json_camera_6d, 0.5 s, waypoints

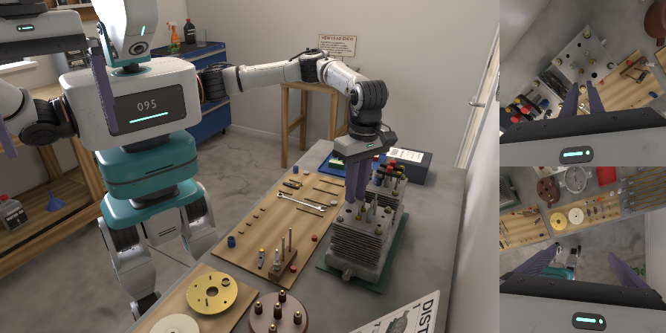R -280 -48 490, 5 86 50, -83 31 -46, 128. L 264 74 816, 5 87 50, -91 24 -34, 21. Base. Camera 652, -5 -86 -50
{"right": {"position": [-0.280, -0.048, 0.490], "rotation": [0.549, 0.396, -0.736, -0.834, 0.310, -0.456], "gripper": 0.128}, "left": {"position": [0.264, 0.074, 0.816], "rotation": [0.415, 0.437, -0.798, -0.909, 0.243, -0.339], "gripper": 0.021}, "base": [0.000, 0.000, 0.000]}

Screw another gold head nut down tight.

{"right": {"position": [-0.280, -0.048, 0.490], "rotation": [0.549, 0.396, -0.736, -0.834, 0.310, -0.456], "gripper": 0.128}, "left": {"position": [0.268, 0.071, 0.822], "rotation": [0.981, 0.053, -0.189, -0.190, 0.497, -0.847], "gripper": 0.021}, "base": [0.000, 0.000, 0.000]}
